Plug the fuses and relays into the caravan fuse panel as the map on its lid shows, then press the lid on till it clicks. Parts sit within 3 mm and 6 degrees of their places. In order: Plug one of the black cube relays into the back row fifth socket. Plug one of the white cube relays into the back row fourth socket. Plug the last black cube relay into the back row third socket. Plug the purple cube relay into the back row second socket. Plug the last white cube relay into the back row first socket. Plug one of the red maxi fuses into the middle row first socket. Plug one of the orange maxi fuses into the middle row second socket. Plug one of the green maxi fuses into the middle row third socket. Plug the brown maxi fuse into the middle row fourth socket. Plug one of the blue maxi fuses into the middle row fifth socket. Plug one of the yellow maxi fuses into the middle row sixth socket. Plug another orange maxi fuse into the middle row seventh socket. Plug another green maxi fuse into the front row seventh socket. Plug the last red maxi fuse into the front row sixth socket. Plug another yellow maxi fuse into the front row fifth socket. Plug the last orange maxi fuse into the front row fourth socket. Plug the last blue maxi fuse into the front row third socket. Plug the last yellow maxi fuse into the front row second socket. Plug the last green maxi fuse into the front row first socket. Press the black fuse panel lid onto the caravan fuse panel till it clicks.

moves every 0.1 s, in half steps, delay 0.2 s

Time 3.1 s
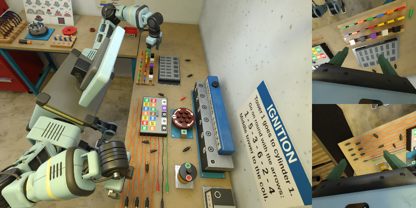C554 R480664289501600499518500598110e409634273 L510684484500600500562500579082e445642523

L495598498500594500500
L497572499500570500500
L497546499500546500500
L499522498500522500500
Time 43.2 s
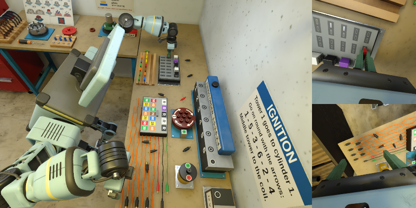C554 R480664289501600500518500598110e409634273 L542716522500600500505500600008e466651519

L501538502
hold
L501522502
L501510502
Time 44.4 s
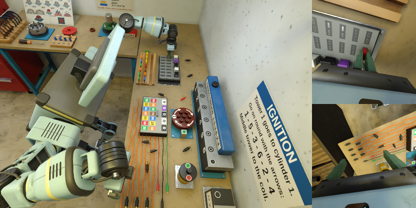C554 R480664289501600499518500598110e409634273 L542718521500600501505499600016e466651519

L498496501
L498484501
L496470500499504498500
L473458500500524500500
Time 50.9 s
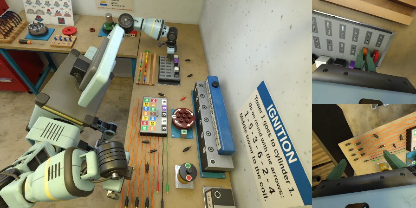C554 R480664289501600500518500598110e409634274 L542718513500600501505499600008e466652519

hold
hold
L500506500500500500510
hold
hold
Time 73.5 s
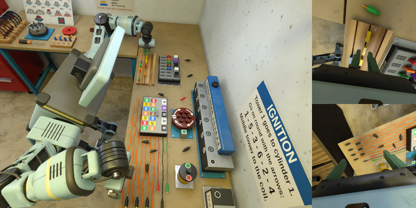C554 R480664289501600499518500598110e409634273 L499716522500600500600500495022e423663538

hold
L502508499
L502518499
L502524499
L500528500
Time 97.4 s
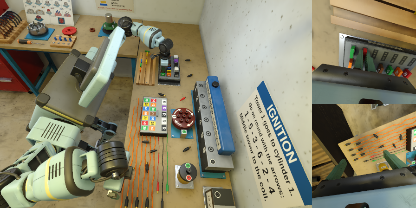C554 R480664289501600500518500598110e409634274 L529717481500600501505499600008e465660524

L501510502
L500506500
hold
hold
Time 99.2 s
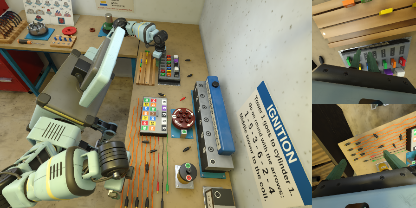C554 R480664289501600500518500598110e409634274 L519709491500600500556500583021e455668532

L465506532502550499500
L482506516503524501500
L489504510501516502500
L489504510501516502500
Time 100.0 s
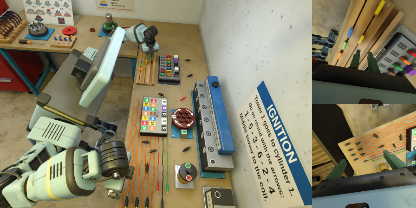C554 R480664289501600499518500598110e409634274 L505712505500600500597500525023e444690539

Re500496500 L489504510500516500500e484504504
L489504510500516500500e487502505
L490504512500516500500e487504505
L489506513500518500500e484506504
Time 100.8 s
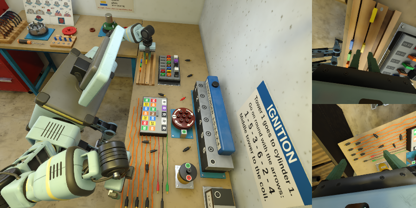C554 R480664289501600499518500598110e409633273 L500714510500600500600500499023e437693541

hold
L500510500
L500522500
L498528501
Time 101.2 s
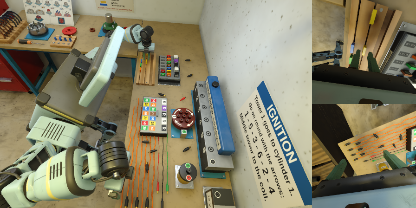C554 R480664289501600499518500598110e409634273 L499716510500600500600500495023e436694541

L498528501
L500520500
L500510500500500500477
hold
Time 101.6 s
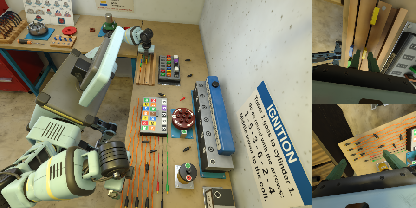C554 R480664289501600499518500598110e409634273 L498721511500600500600500495023e434696541

hold
hold
L500496500
L500480500
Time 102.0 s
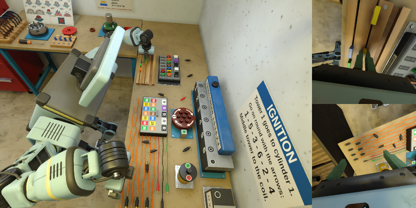C554 R480664289501600499518500598110e409634273 L498722511500600500600500495008e434696541

L502466499
L505468497500494500500
L508476494500488500500
L508482494501486502500
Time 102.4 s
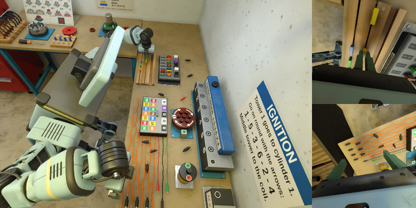C554 R480664289501600499518500598110e409634273 L498718511500600500600500495008e435695541

L508482494501488502500
L511482494500488500500
L511482494499486498500
L508482494500486500500
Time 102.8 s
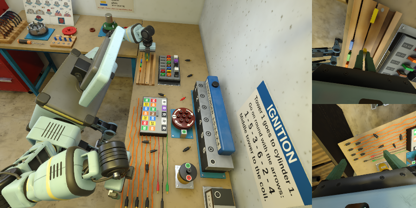C554 R480664289501600499518500598110e409634273 L500714509499600500600501504008e439692541

Re498500501 L508482494500488500500e510480497
L510482493500488500500e512480496
L525484483500466500500
L549488465500430500500
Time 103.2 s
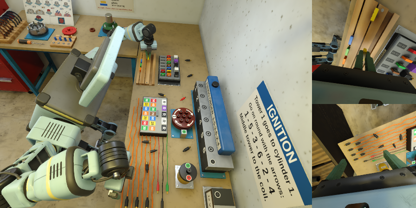C554 R480664289501600499518500598110e409634274 L502710508500600500599500514008e441689540

Re498500501 L566494454500404500500e571480476
L572496451500396500500e575484470
L576504447500388500500e579488465
L574506448500392500500e570480461
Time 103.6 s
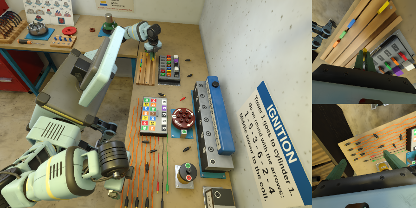C554 R480664289501600499518500598110e409633274 L511707502500600500584500554008e451684537

L559516458500410500500
L543530471501436497500
L525540483501462497500
L509532495499484498500
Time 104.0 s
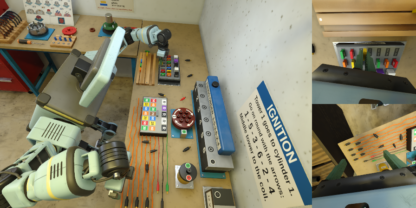C554 R480664289500600499518500598110e409634274 L526709491499600500522500598008e466681530

L502518499
hold
L499506498
hold
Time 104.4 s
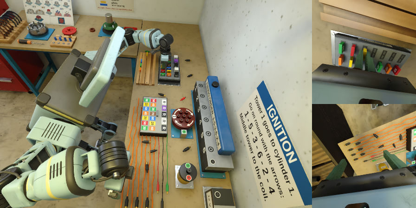C554 R480664289501600499518500598110e409634274 L530715489500600500505500600008e467681529

hold
L500516500
L500528500
L500534500
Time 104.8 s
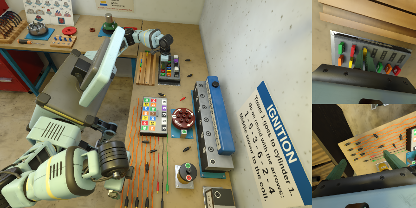C554 R480664289501600499518500598110e409634274 L530715489500600500505500600008e467681529

L500538500
L500536500499500503500
L500534500
L500522500
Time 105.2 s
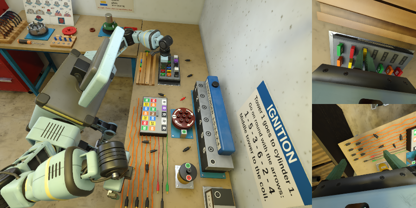C554 R480664289501600500518500598110e409634274 L530717489501600500505500600008e467682529

L500510500
L500506500
hold
hold
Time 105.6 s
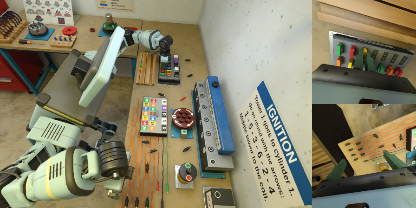C554 R480664289501600499518500598110e409634274 L530717489501600500505500600008e466682529

L500506500499500503510
hold
hold
hold
L498496501
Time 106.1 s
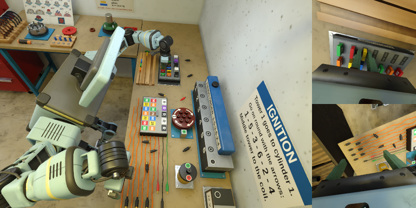C554 R480664289501600499518500598110e409634274 L530718489500600500505500600018e467682529

L500482500
L496466500500506500500
L468458499500536500500
L436462498500570500503
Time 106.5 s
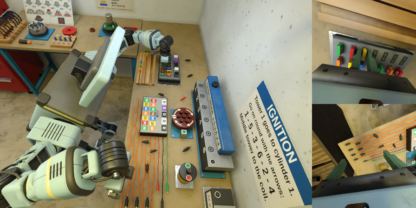C554 R480664289501600499518500598110e409634274 L530716490499600500505500600018e467681529

L415480497499590498500
L409498498499600498500
L404506498500604500500
L403510496501604502500
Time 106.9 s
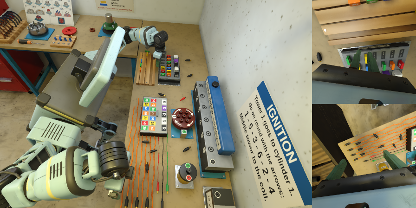C554 R480664289501600499518500598110e409634274 L518709489500600500547500588021e460681533

L406514497501602502500
L413520498500596500503
L438524498500568500500e453518513
Re500496500 L465524498499538503500e468506508
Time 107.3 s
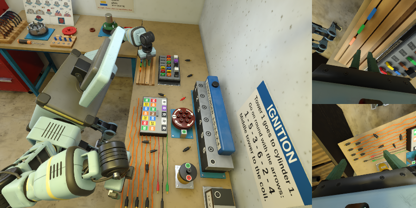C554 R480664289501600500518500598110e409634274 L497711488500600500596500529021e447686538

L486516498499516503500
hold
hold
hold
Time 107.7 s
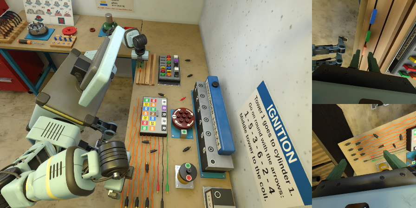C554 R480664289501600500518500598110e409633274 L488716488500600500600500495024e439688540

hold
hold
L501510502
L501520502
L501528502
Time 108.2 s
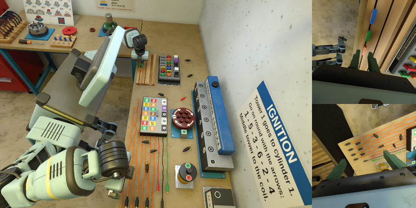C554 R480664289501600499518500598110e409633274 L488716488500600500600500495024e439688540

L500528500
L500520500
L500510500500500500476
hold
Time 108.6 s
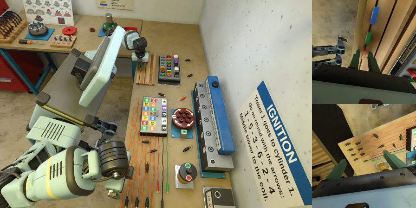C554 R480664289501600499518500598110e409633274 L488722488499600500600501495024e437689541

hold
hold
L500498500
L500486500
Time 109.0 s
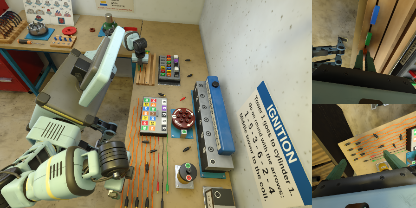C554 R480664289501600499518500598110e409633274 L488722488500600500600500495008e437689541

L503468501500498500500
L514442502500484500500
L531428507500468500500
L554444512500442500500
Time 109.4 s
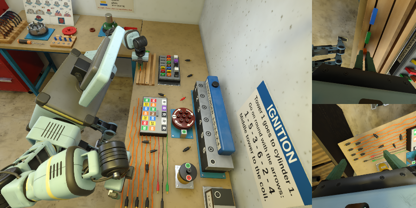C554 R480664289501600499518500598110e409633274 L489717488500600500600500497008e438689541

L574468516500420500500
L584488519500410500500
L587498520502408499500
L586502518502408499500e551490480
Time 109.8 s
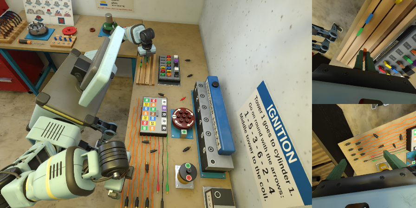C554 R480664289501600499518500598110e409633274 L502707491500600500590501544008e448685538

L586504518500408500500e551496478
L584510519500410500500
L577518518502416499500
L554528512502442499500
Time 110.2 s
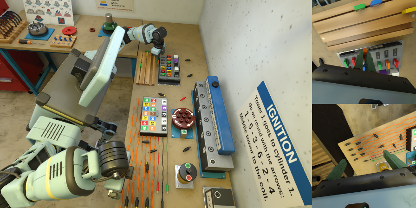C554 R480664289501600499518500598110e409633274 L520707495499600499541501591008e459682534

L526536507501470497500
L508534503
L503524501
L500512500500500500500
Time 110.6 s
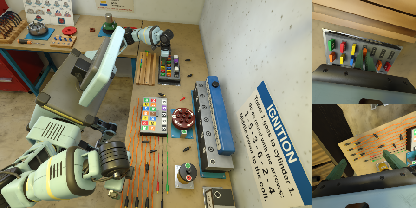C554 R480664289501600499518500598110e409633274 L530713498500600500505500600008e465682530

hold
hold
hold
L500516500
L500528500
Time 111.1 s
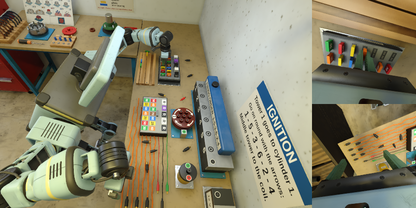C554 R480664289501600499518500598110e409633274 L530715498500600500505500600008e464682531

L500534500
L500540500
L501534502
hold
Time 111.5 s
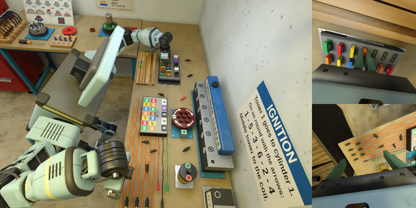C554 R480664289501600500518500598110e409633274 L530717498501600500505500600008e463683531

L501522502
L500510500
L500506500
hold
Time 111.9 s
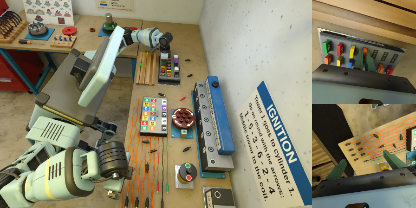C554 R480664289501600500518500598110e409633274 L530717498501600500505500600008e464683531

hold
L500506500499500503510
hold
hold
L500500500
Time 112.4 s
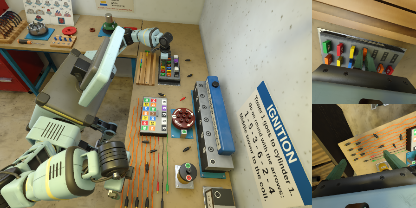C554 R480664289501600499518500598110e409633274 L530718498500600500505500600016e464683531

L500496500
L500480500
L496464502500506500500
L467458510500536500500
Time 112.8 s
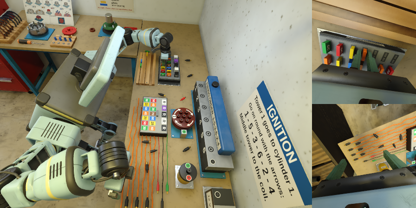C554 R480664289501600499518500598110e409633274 L530716498499600500505500600018e464682531

L436464520500570500503
L416480528499592498500
L408498530500602500504
L406508531500604500500
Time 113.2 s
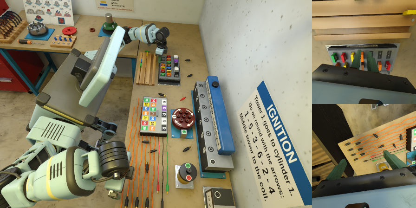C554 R480664289501600499518500598110e409633274 L521709501500600500539500592021e459682533

L406510531500604500500
Re500502500 L408514532500602500500e414530520
L416518528501596502500
L439522521501568502500
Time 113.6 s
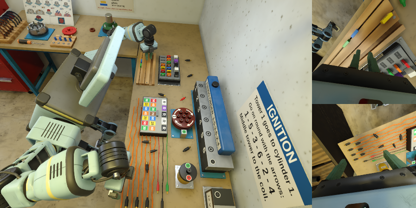C554 R480664289501600500518500598110e409633274 L500711507501600500592499538023e441688540

L469522510500536500500
L488516504500516500500
hold
hold
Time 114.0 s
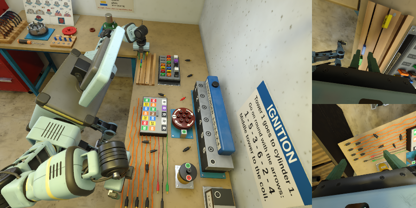C554 R480664289501600500518500598110e409633274 L489715511500600500600500496023e427693542

hold
L500510500
L500520500
L500526500
L501528502
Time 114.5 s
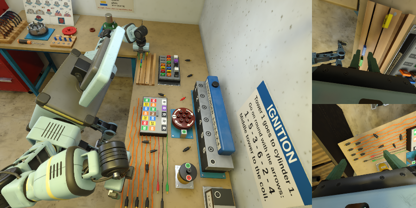C554 R480664289501600499518500598110e409633274 L489716511500600500600500495023e426693542

L500520500
L500510500500500500477
L500504500
hold
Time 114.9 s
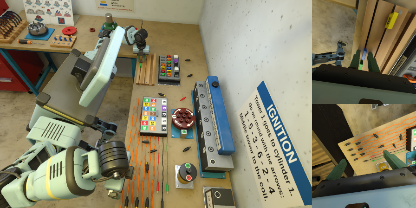C554 R480664289501600499518500598110e409633274 L489722511500600500600500495023e424694542

hold
L500496500
L500480500
L502464499500498500500
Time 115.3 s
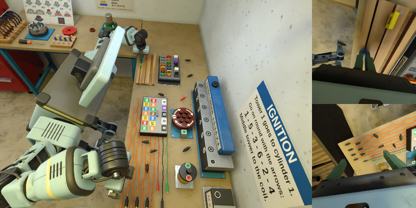C554 R480664289501600499518500598110e409633274 L489722511500600500600500495008e424694542

L511462499501488502500
L519462497500480500500
Re500500500 L523464497500476500500e530478498
Re500500500 L521464498500474500500e526470498
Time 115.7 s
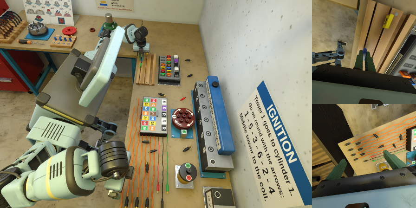C554 R480664289501600499518500598110e409633274 L490716511500600500600500499008e427693542

L523468497500474500500e525470496
Re501504497 L531480495500468500500e529480496
L537492494500462500500e535488493
L538500496500458500500
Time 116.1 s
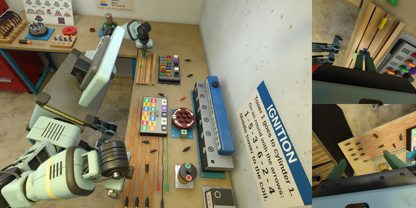C554 R480664289501600499518500598110e409633274 L495708510500600500598500518008e433688541

L538496496500456500500
L532498497500462500500
L523500497499474498500
L514502497499486498500
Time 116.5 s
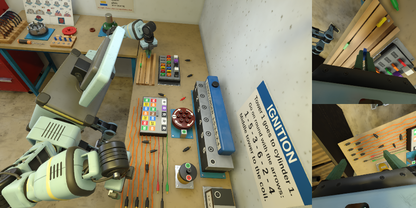C554 R480664289501600499518500598110e409634273 L503707509500600500588500547008e441686540

L510502497500492500500
L509500500500492500500
L509498500500492500500
L508498498500492500500
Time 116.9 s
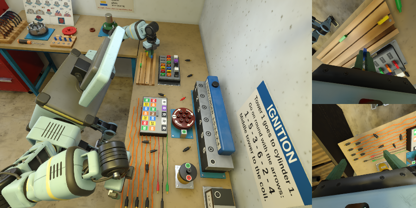C554 R480664289501600499518500598110e409634273 L507707509500600500581500559008e445686539

L508500498500492500500
L506500499500492500500
L507498501500490500500
L509498500501490502500
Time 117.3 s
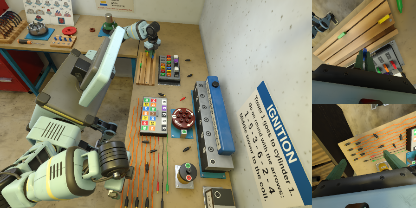C554 R480664289501600499518500598110e409634273 L509707509500600500577500564008e447686539

L508500498501492502500e507496496
L508500498502492499500e504496498
L509500500501492497500e504498498
L508500498500492500500e505500497
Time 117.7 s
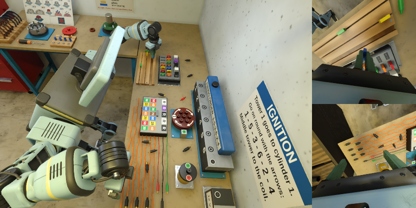C554 R480664289501600499518500598110e409633273 L511707508499600500572501569008e448686538

Re501500502 L508500498498492501500e504494498
L506500499500492500500
L507498501500490500500
L509500500500490500500
